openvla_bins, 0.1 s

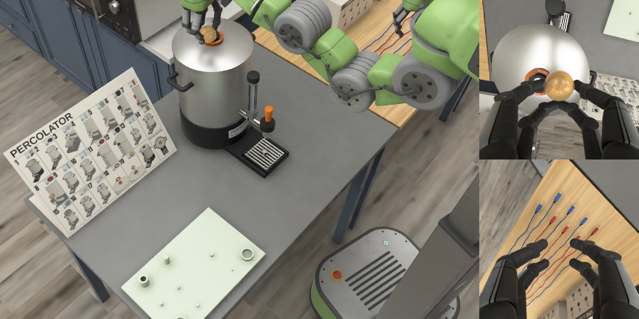R 550 -423 1613, -1 59 81, -100 -3 1, 34, tips 19 -25 147, 18 25 146, -18 25 146, -18 -25 146. L -99 -334 1291, 0 60 80, -53 68 -51, 39, tips 18 27 146, 18 -28 146, -18 -5 145, -18 4 145. Base. Camera 1256, 1 -59 -81

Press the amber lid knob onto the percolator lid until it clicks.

128 128 128 128 128 128 69 128 128 128 128 128 128 128 128 128 128 128 128 130 121 134 128 128 128 48 128 128 128 128 128 128 128 128 128 128 128 128 128 128 128
